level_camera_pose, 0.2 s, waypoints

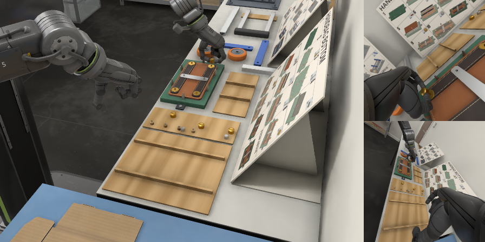R -132 457 659, 0 100 1, 81 -1 59, 39, tips 13 4 97, 13 74 98, 5 37 63, -8 34 55, -18 33 50. L 83 628 1115, 0 100 0, -94 0 33, 5, tips 15 -26 90, 15 -50 92, 6 -38 53, -9 -35 47, -18 -35 43. Base. Camera 663, -1 61 79, 100 2 0
R467614415500600501581499559039t500500500i500500500m500500500r500500500l500500500 L521657529500600500406500533005t500500500i500500500m500500500r500500500l500500500 B500500500

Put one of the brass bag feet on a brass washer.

Rt500499500i501500500 L521657528500600500406500533000t500495498i501506497
